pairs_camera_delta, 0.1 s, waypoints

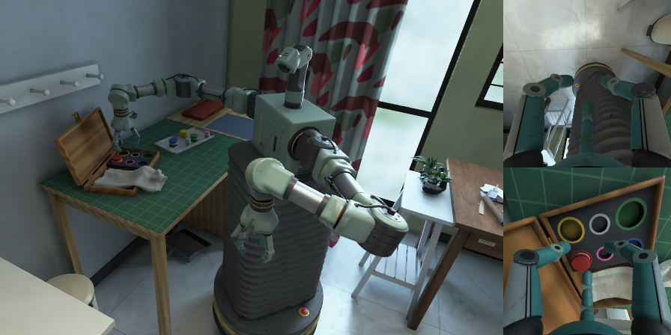R -572 -99 1507, -10 85 52, 66 45 -60, 59, tips 0 -37 146, 33 19 146, -33 19 146. L 11 220 891, -9 86 51, -99 -5 -9, 48, tips 0 32 146, 28 -16 147, -28 -16 147. Base. Camera 817, 8 -86 -51

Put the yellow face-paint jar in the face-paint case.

R: position x=+31 y=-21 z=+34 rotation rx=-0.4 ry=+0.3 rz=-1.2 grip=+1 thumb thumb_x=+0 thumb_y=+0 thumb_z=+0 index index_x=+0 index_y=+0 index_z=+0 middle middle_x=+0 middle_y=+0 middle_z=+0 | L: position x=+0 y=+0 z=+0 rotation rx=-0.1 ry=+0.0 rz=+0.0 grip=+1 thumb thumb_x=+0 thumb_y=+0 thumb_z=+0 index index_x=+0 index_y=+0 index_z=+0 middle middle_x=+0 middle_y=+0 middle_z=+0 | base forward=+0 left=+0 turn_left=+0.0
